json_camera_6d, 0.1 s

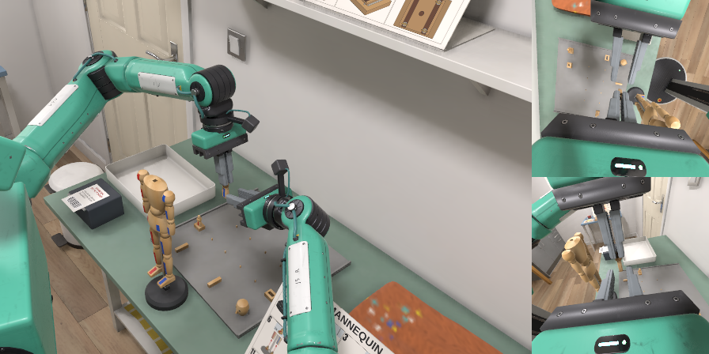R -62 43 1062, -65 -17 74, 74 -37 56, 23. L -87 3 1068, 9 88 46, -74 37 -56, 4. Base. Camera 1795, 5 -80 -60
{"right": {"position": [-0.062, 0.043, 1.062], "rotation": [-0.177, -0.912, -0.371, 0.737, -0.372, 0.564], "gripper": 0.023}, "left": {"position": [-0.087, 0.003, 1.068], "rotation": [0.666, 0.292, -0.686, -0.740, 0.369, -0.562], "gripper": 0.004}, "base": [0.000, 0.000, 0.000]}

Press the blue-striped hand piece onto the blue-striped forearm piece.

{"right": {"position": [-0.074, 0.038, 1.074], "rotation": [-0.183, -0.914, -0.362, 0.737, -0.371, 0.565], "gripper": 0.023}, "left": {"position": [-0.087, 0.003, 1.068], "rotation": [0.666, 0.292, -0.686, -0.740, 0.369, -0.562], "gripper": 0.000}, "base": [0.000, 0.000, 0.000]}
